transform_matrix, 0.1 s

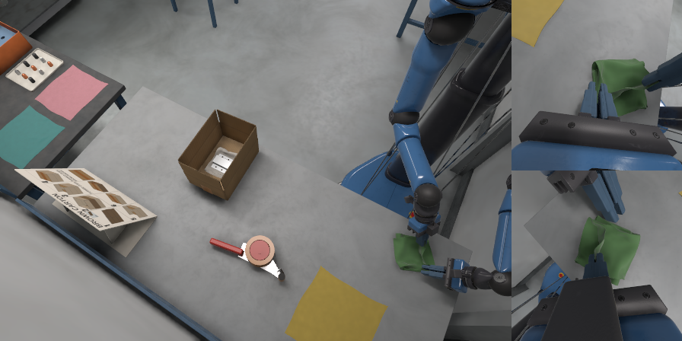R 464 56 67, 29 37 -88, 84 -54 5, 2. L 550 107 53, 8 -67 -74, -98 -18 5, 8. Base. Camera 962 -274 1239, -35 -25 -90, -50 86 -5
right matrix: 0.452 0.842 0.293 0.464 0.757 -0.536 0.373 0.056 0.472 0.053 -0.880 0.067; gripper: 0.002
left matrix: 0.168 -0.982 0.083 0.550 -0.723 -0.180 -0.667 0.107 0.670 0.051 -0.741 0.053; gripper: 0.008
base: 0.000 0.000 0.000

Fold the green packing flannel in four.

right matrix: 0.342 0.883 0.322 0.458 0.816 -0.449 0.363 0.061 0.465 0.139 -0.874 0.063; gripper: 0.000
left matrix: 0.168 -0.982 0.083 0.550 -0.723 -0.180 -0.666 0.107 0.670 0.051 -0.741 0.053; gripper: 0.009
